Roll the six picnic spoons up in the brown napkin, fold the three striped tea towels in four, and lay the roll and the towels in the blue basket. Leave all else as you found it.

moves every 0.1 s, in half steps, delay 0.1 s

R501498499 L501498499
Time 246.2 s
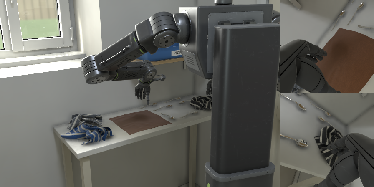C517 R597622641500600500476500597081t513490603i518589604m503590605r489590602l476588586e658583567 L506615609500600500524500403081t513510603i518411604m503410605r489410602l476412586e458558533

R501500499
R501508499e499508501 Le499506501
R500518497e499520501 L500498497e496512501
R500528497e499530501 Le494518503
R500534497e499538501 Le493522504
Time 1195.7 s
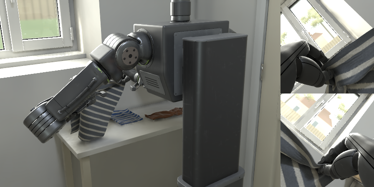C517 R477586602443557559460418541000t513534605i520541605m504541606r489539602l477540592e585597576 L433587575469557576522582447000t513460602i518451606m503454604r489458602l477456592e431580456

hold
hold
hold
hold
R506498500 L506498500 B500502500
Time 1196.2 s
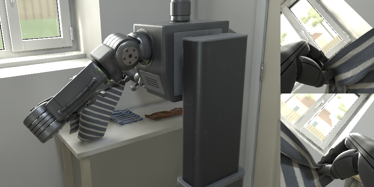C517 R477586602443557559460418541000t513534605i520541605m504541606r489539602l477540592e585597576 L433587575469557576522582447000t513460602i518451606m503454604r489458602l477456592e431580456

R510498505 L508498503 B500504500
R514498506 L513498505 B500506500
R515498508 L515498508 B500508500
R521500510e522490512 L521498510 B500510500
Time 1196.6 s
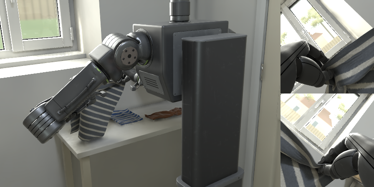C517 R477586602443557559460418541000t513534605i520541605m504541606r489539602l477540592e585596575 L433586575469557576522582447000t513460602i518451606m503454604r489458602l477456592e430581457

R525500512 L525498512 B500511500
R528498515 L528498515 B500512500
R531498515 L532498516 B500514500
R533498518 L533500518 B500515500
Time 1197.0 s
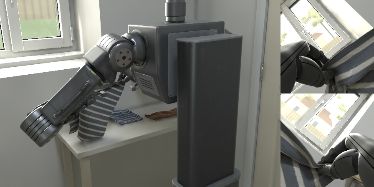C517 R476586602443557559460418541000t513534605i520541605m504541606r489539602l477540592e585595575 L433586575469557576522582447000t513460602i518451606m503454604r489458602l477456592e427584457

R533498518 L533500518 B500516500
R535500519 L535498519 B500516500
R536500521 L538498519 B500517500
R538498519 L538498519e512516533 B500517500
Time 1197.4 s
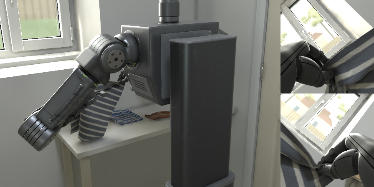C517 R476586602443558559460418541000t513534605i520541605m504541606r489539602l477540592e586592572 L433587575469557576522582447000t513460602i518451606m503454604r489458602l477456592e425588459

R538498519 L538500519 B500516500
R535498519 L535498519 B500515500
R535498519e535476508 L533498518 B500515500
R533500518 L532498516 B500514500
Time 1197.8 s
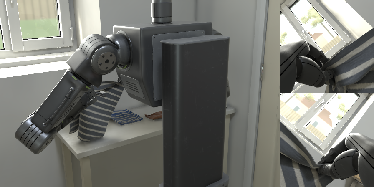C517 R476586602443557559460418541000t513534605i520541605m504541606r489539602l477540592e586589569 L433587575469557576522582447000t513460602i518451606m503454604r489458602l477456592e421591460

R531500515 L529498514 B500513500
R527500513 L527498513 B500512500
R522498512 L525498512 B500510500
R518498510 L520500509 B500508500
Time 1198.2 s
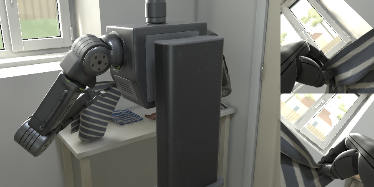C517 R477586602443557559460418541000t513534605i520541605m504541606r489539602l477540592e587586567 L433586575469557576522582447000t513460602i518451606m503454604r489458602l477456592e420594462

R515498508 L515500508 B500506500
R513498505 L511498506 B500504500
hold
hold
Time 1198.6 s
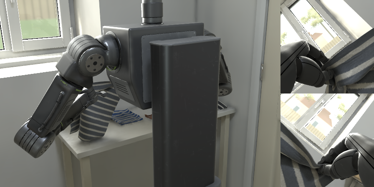C517 R477586602443557559460418541000t513534605i520541605m504541606r489539602l477540592e587584565 L434587575469557576522582447000t513460602i518451606m503454604r489458602l477456592e419596463

R503500500
hold
hold
R500498497
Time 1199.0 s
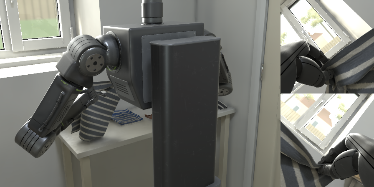C517 R478586603443557559460418541000t513534605i520541605m504541606r489539602l477540592e588584565 L434586576469557576522582447000t513460602i518451606m503454604r489458602l477456592e419596463

hold
hold
hold
hold
hold
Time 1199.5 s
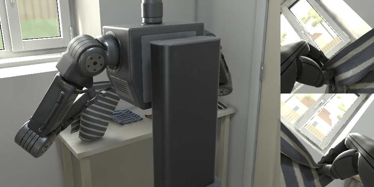C517 R477586603443557559460418541000t513534605i520541605m504541606r489539602l477540592e588584565 L434586576469557576522582447000t513460602i518451606m503454604r489458602l477456592e419596463

hold
R474488516 L474488516
R447480534500502500500 L448478532500498500500
R425472546500504500500 L425472546500496500500
R418472550 L419472549500496500500
R421472550500504500500e413500536 L421472550500496500500e469468540
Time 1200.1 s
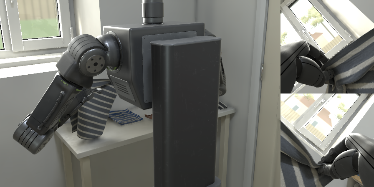C517 R471584608444557560461418542000t513534605i520541605m504541606r489539602l477540592e580586568 L427584580469557576522582447000t513460602i518451606m503454604r489458602l477456592e417593466

R426476550e417494534 L428474552501496501500e473470542
R436484555e427490528 L438484556
R445496561e434492521 L445496561
R453508561e443494515 L454510562500500500500
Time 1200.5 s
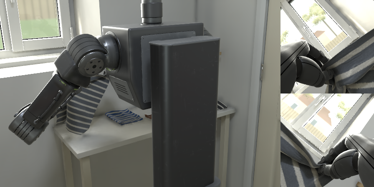C517 R457580617445558561461418543000t513534605i520541605m504541606r489539602l477540592e565585574 L413580590467557575523582448000t513460602i518451606m503454604r489458602l477456592e412588473

R462518558e450496509 L462518558
R470530547e459502500 L472530546
R481540532 L482538531
R493550513 L494550511
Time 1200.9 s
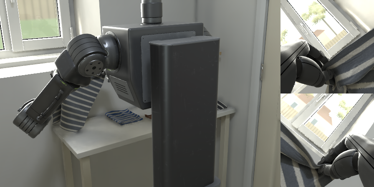C517 R449583627445558561461418543000t513534605i520541605m504541606r489539602l477540592e557585575 L406583600467557575523582448000t513460602i518451606m503454604r489458602l477456592e413587481

R503556494 L504558496
R513562479 L513564479
R519564468501500501500 L519566468501500501500
R524566461e518536458 L525566460
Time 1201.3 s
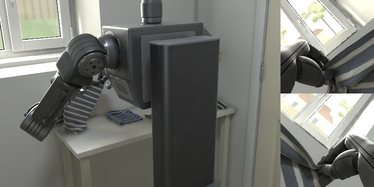C517 R449593628445558561461418543000t513534605i520541605m504541606r489539602l477540592e555589571 L405592601467557575523582448000t513460602i518451606m503454604r489458602l477456592e418592481

R528566457503500503500e522534457 L527564455503500503500
R530564453e525532457 L530564453e539534457
R531564451503500503500e524530455 L531564451504500502500e538530456
R530562450e524526458 L531562451
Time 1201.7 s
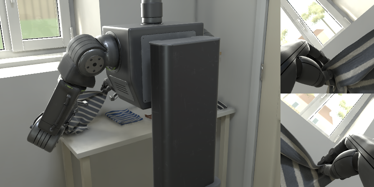C517 R453604621444556561462417542000t513534605i520541605m504541606r489539602l477540592e559595564 L410604594466556576522583449000t513460602i518451606m503454604r489458602l477456592e425598473

R530560450504500502500 L530560450
R530556453 L528558451503500500500
R528554454503500503500 L528554454
R527552455 L528552457503500500500
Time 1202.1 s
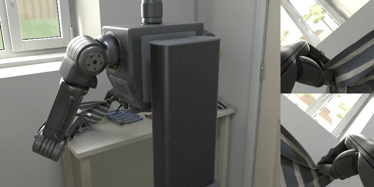C517 R459616612444554562463416540000t513534605i520541605m504541606r489539602l477540592e565600555 L415616585466554577522584450000t513460602i518451606m503454604r489458602l477456592e432603464

R527552455 L528552457501500501500
R528552457501500501500 L527550455503500503500
R528550457 L527550455
R527550455504500502500 L527550455503500500500
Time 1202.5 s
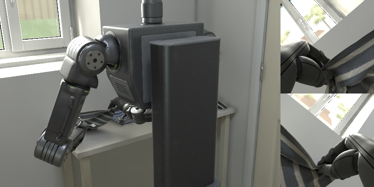C517 R463624606443553563464415540000t513534605i520541605m504541606r489539602l477540592e567601551 L419624578466553577521585451000t513460602i518451606m503454604r489458602l477456592e433604460

R527550455 L527550455503500500500
R527550455 L527550455
R527550455501500501500 L527552455501500501500
R528552457 L528550457501500501500
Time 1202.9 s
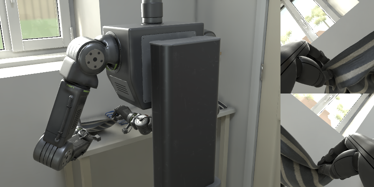C517 R468633598443552563465414538000t513534605i520541605m504541606r489539602l477540592e570603548 L424633571465552578521586453000t513460602i518451606m503454604r489458602l477456592e434604456

R528550457501500501500 L527552455501500501500
R527552455501500501500 L528550457503500500500
R525548460 L525548460
R518534469501500501500 L519534471501500501500
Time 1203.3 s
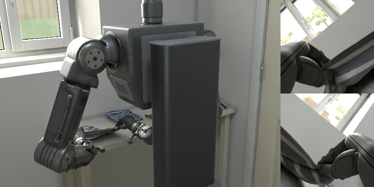C517 R472641591442551564466414537000t513534605i520541605m504541606r489539602l477540592e571604544 L429642564465551579520586454000t513460602i518451606m503454604r489458602l477456592e436604453

hold
hold
hold
hold
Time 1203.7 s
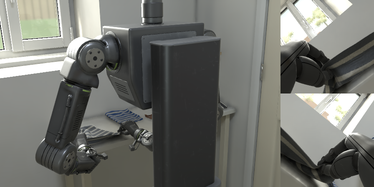C517 R475646587442550564466413537000t513534605i520541605m504541606r489539602l477540592e571604542 L431646560465550579520587454000t513460602i518451605m503454604r489458602l477456592e437605453

hold
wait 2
L500496500t502490495i499511496m500503499l500499500
L499494501t501498499i499506498m500501500r500496500l500496500
L499494501t500509502i499499499m500496501r500493500l500494500
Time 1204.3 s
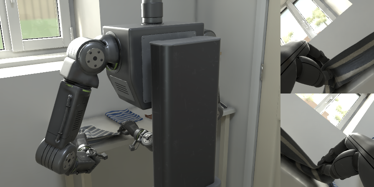C517 R474646587442550564466413537000t513534605i520541605m504541606r489539602l477540592e571604542 L431646560465550579520587454000t513460602i518451606m503454604r489458602l477456592e437605453

L499492501t500511503i499498500r500492500l500493500
L499492501t500516503i499494500m500492501r500492500l500491500
L499492501t500508501i500497500m500497500r500496500l500495500
L500492503t500508500i500494500m500494500r500493500l500493500
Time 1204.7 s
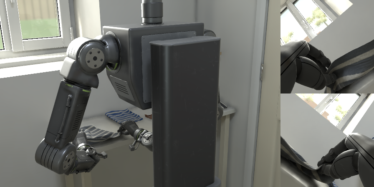C517 R474646587442550564466413537000t513534605i520541605m504541606r489539602l477540592e571604542 L430645561465550579520587454009t513471604i517449605m503449605r489449602l477448592e437604453

hold
hold
hold
L501498499
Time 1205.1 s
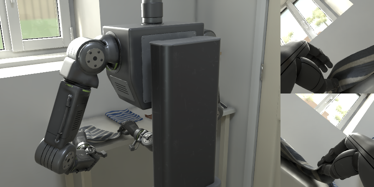C517 R474646587442550564466413537000t513534605i520541605m504541606r489539602l477540592e571604542 L430644561465550579520587454022t513478604i517443605m503443605r489442602l477441592e437604453

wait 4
L500500497504500502500
L502500493510500505500
L502500490515500505500
L503500489518500508500
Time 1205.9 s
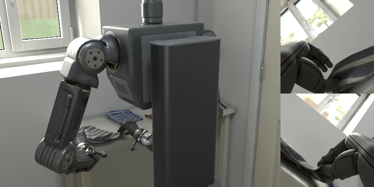C517 R474646587442550564466413537000t513534605i520541605m504541606r489539602l477540592e571604542 L430644561464548580519588456023t513478604i517443605m503443605r489442602l477441592e437604453

L503500489518500508500
L503500489518500508500
L503500489518498508500
L503502489520500509500
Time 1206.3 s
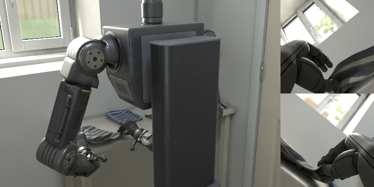C517 R474646587442550564466413537000t513534605i520541605m504541606r489539602l477540592e571604542 L431644559462538585515593466023t513478604i517443605m503443605r489442602l477441592e437605455

L505502490517500506500
L503500494
L503498497504500502500
hold
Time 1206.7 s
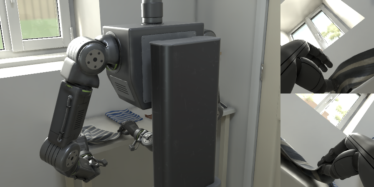C517 R474646587442550564466413537000t513534605i520541605m504541606r489539602l477540592e571604542 L431644558461528588512596475023t513478604i517443605m503443605r489442602l477441592e439606458

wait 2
L500500497t500498500i500501500m500502500r500502500l500501500
L500502497t500495499i500502499r500506500l500506500
L500504497t500498500i500502500r500502500l500503500
L501504499t500498500r500505500l501505500
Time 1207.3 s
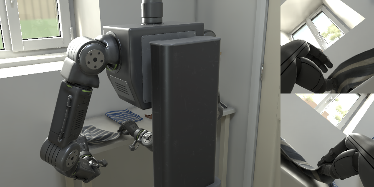C517 R474646587442550564466413537000t513534605i520541605m504541606r489539602l477540592e571604542 L431644558461527588511596475018t513476604i517445605m503445605r489446602l476444592e439606458

L501504499t500493498i500504499m500502499
L501504499t500497500i500503500m500505500r500504500l500503500
L503504497t500498501i500504500
L503504497m500504501r500503500l500503500
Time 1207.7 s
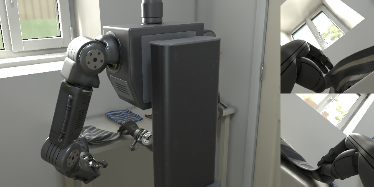C517 R474646587442550564466413537000t513534605i520541605m504541606r489539602l477540592e571604542 L431645558461527588511596475011t513472603i517448605m503448605r489450602l477448592e439606459

L502504496t500498501i500504500m500504500
L500504497t500497499i500501500m500501499r500504500l500505500
L500504497t501490497i500505499m500503499r500505500l500505500
Lt500495500i500504500m500505500l500505500
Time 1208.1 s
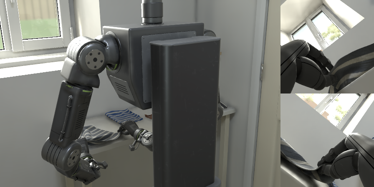C517 R474646587442550564466413537000t513534605i520541605m504541606r489539602l477540592e571604542 L431646557461527588511596475006t513470604i517451605m503452605r489453602l477452592e439606459

L503502497t499498501m500504501r500505500l500506500
Lt499499501i500504500m500504500r500505500l500506500
Lt500496500i500505500m500505500r500505500
Lt500495500i500505500m500505500
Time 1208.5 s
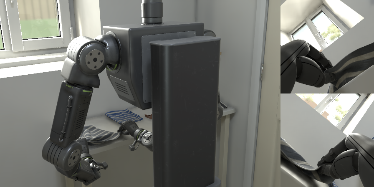C517 R474646587442550564466413537000t513534605i520541605m504541606r489539602l477540592e571604542 L431646557461527588511596475000t513467605i518454606m503456605r489459602l476459592e440606460

Lt500494500i500506499m500505500
Lt500492499i500504499m500502499
Lt501486495i499509497m501505497
Lt502476491i498514494m501508496
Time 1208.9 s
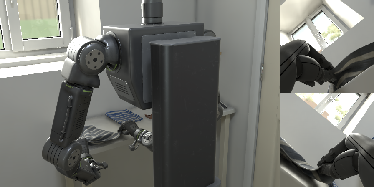C517 R474646587442550564466413537000t513534605i520541605m504541606r489539602l477540592e571604542 L431646557461527588511596475000t512467606i518456606m503459606r489462602l476460592e440606460

Lt503472488i498516493m501509496
hold
hold
hold
R504482499503500503500 L500480503494500497500
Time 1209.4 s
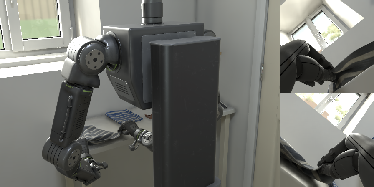C517 R474646587442550564466413537000t513534605i520541605m504541606r489539602l477540592e571604542 L431646557461527588511596475000t512464606i518456606m502461606r489462602l476460592e440606460

R507466499507500507500 L503462506487500495500
R510452499510502510500 L504446510483500494500
R510446499511502509500 L505440509483500494500
R507442502510500507500 L503436511486500494500
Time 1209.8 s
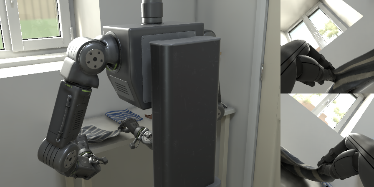C517 R475641587441546566469411535000t513534605i520541605m504541606r489539602l477540592e573604543 L432642558461534586514594469000t512464605i518456606m502461606r489462602l476460592e437605455

R504438504 L501434513489500494500
R498432510 L498430516492502497500
R494428514499500499500 L492426515493502498500e496494479
R491422517497500497500 L491422517494500497500e500496483
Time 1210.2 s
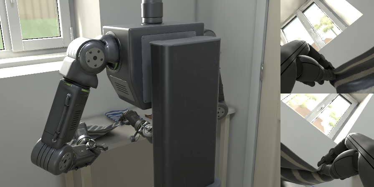C517 R476631588439542567472409531000t513534605i520541605m504541606r489539602l477540592e577602544 L432631561463542583517591462000t512464605i518456606m502461606r489462602l476460592e435603449

R490420518496500498500 L490420518496500498500e502498487
R491418517496500498500 L490418518496500498500
R491418517497500497500 L488418517496500498500
R493418513e507490516 L493418513
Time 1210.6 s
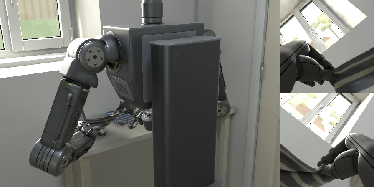C517 R474618592440545566470411534000t513534605i520541605m504541606r489539602l477540592e580600545 L430618564464545581518589458000t512464605i518456606m502461606r489462602l476460592e435603446

R494418508e507490519 L496418507
R498418504e505490520 L498416504503500500500
R500418500501500501500e504490518 L499416501
R501416499503500503500 L500416500504500502500
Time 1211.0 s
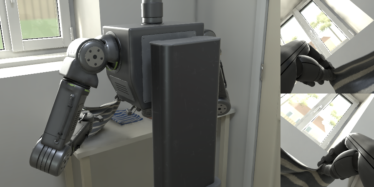C517 R473604594441546566469411534000t513534605i520541605m504541606r489539602l477540592e581599548 L429604566464547581519588457000t512464605i518456606m502461606r489462602l476460592e435603446

R501416499 L501418499
R502416496504500504500 L503418497504500502500e471488513
R503418494 L503418494504500502500e469486513
R505418490504500504500 L505418490506500503500e470486515
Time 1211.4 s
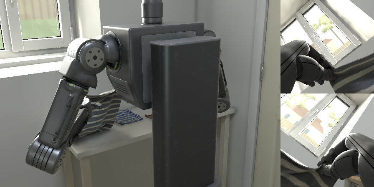C517 R473589594440545567470411533000t513534605i520541605m504541606r489539602l477540592e582597551 L428589566464545582518589459000t512464605i518456606m502461606r489462602l476460592e431601448

R507418487505500506500 L507418487507500504500e474488513
R510420485505500506500 L510418485508500503500e477490514
R512418483505500506500 L512418483508500503500
R510420482505500506500 L510420482
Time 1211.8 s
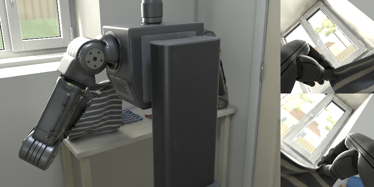C517 R474575592439542568472409531000t513534605i520541605m504541606r489539602l477540592e581595555 L429575565463542583517591462000t512464605i518456606m502461606r489462602l476460592e426599450

R509424483507500504500e491488525 L509424483506500503500
R507446487 L507446487506500503500
hold
hold
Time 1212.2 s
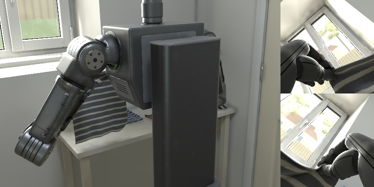C517 R475563590438538569475407528000t513534605i520541605m504541606r489539602l477540592e580593559 L431562562463538584516592465000t512464605i518456606m502461606r489462602l476460592e423597453

hold
hold
hold
hold
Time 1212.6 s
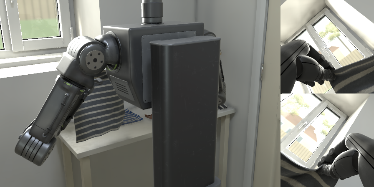C517 R476562589438538569475407528000t513534605i520541605m504541606r489539602l477540592e580593559 L431561562462537585515593466000t512464605i518456606m502461606r489462602l476460592e423597453

hold
hold
R500498497
hold
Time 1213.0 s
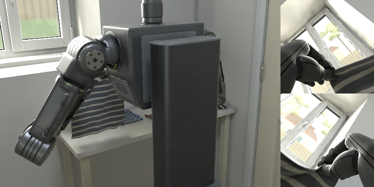C517 R476562589438538569475407528000t513534605i520541605m504541606r489539602l477540592e580593559 L431562562462537585515593466000t512464605i518456606m502461606r489462602l476460592e423597453

hold
hold
hold
hold
